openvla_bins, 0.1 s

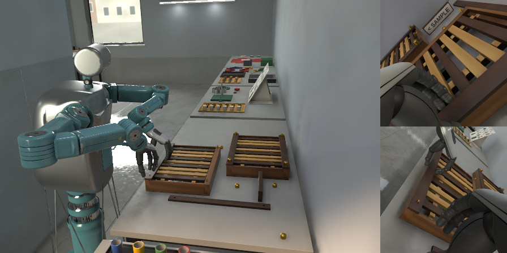R -159 165 1220, 4 94 33, 44 -31 84, 39, tips 15 20 124, 24 74 125, 6 74 125. L -133 141 1501, 3 94 34, -98 -4 20, 30, tips 15 -24 125, 24 -69 126, 6 -69 126. Base. Camera 686, -4 -94 -33

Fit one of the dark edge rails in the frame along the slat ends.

128 128 128 128 128 128 105 128 128 128 128 128 128 128 128 128 128 128 128 128 128 128 104 128 129 128 128 127 128 128 127 128 128 128 128
